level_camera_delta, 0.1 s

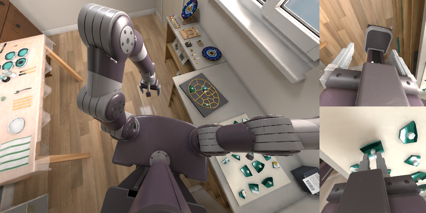R 502 771 39, -2 100 0, 100 2 0, 21. L -60 623 346, 0 100 0, 99 0 -17, 94. Base. Camera 1588, 0 93 36, 100 0 0

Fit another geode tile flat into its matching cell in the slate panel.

R500500500500500500500 L500500500 B500500500
